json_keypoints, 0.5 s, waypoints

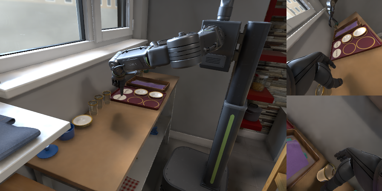R 617 -200 103, 0 0 -100, 97 24 0, 81, tips 13 -10 103, 18 89 104, 3 89 105, -11 89 102, -23 86 87. L 420 379 151, 0 -1 -100, -62 79 0, 21, tips 13 -16 105, 13 -63 106, 5 -37 63, -8 -34 55, -18 -33 50. Base. Camera -35 1045 514, 40 -81 -43, -88 -47 5
{"right": {"points": [616.6, -200.1, 223.0, 567.8, -212.7, 103.1, 665.3, -188.2, 102.9], "thumb": [13.0, -9.7, 103.4], "index": [17.7, 88.6, 104.4], "middle": [3.5, 88.9, 104.9], "ring": [-10.6, 89.1, 101.9], "little": [-23.5, 86.4, 86.6]}, "left": {"points": [420.2, 380.0, 271.5, 407.4, 395.4, 151.4, 432.6, 363.1, 151.6], "thumb": [13.0, -16.2, 104.6], "index": [12.7, -62.8, 105.6], "middle": [5.4, -36.7, 62.7], "ring": [-8.0, -33.9, 55.2], "little": [-17.7, -32.6, 49.8]}, "base": [0.0, 0.0, 0.000]}

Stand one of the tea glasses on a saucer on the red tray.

{"right": {"points": [627.7, -206.5, 221.3, 579.3, -218.9, 101.1, 677.1, -195.3, 101.4], "thumb": [12.8, -10.4, 103.7], "index": [17.7, 89.3, 104.2], "middle": [3.4, 89.0, 105.0], "ring": [-10.7, 90.2, 102.1], "little": [-23.4, 87.2, 86.5]}, "left": {"points": [420.3, 379.5, 271.4, 407.9, 395.1, 151.3, 432.4, 362.9, 151.4], "thumb": [13.3, -16.3, 104.6], "middle": [5.4, -36.6, 62.0], "little": [-17.5, -32.6, 49.9]}, "base": [0.1, -0.4, -0.001]}
